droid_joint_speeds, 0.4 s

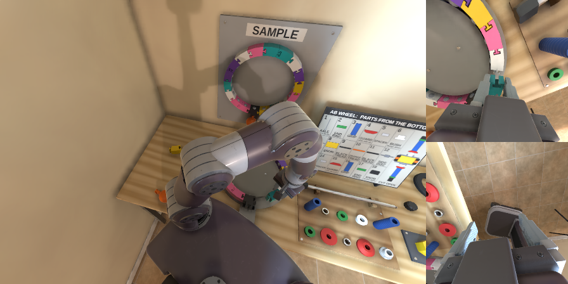R joints 55 12 22 135 1 11 8, 197 -383 835, 0 0 -100, -90 -43 0, 94. L joints -34 21 37 95 1 26 16, 364 -15 804, 0 -1 -100, -30 -95 0, 32. Torso joints 629. Base. Head 40 54. Camera -3 45 1496, 45 38 -81, 64 -77 0

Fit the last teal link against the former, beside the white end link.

[0.00, 0.00, 0.00, 0.00, 0.00, 0.00, 0.00, 0.00, 0.01, 0.05, 0.00, -0.04, 0.00, -0.01, 0.01, 1.00, 0.000, 0.000, 0.000, 0.000, 0.00, 0.00]
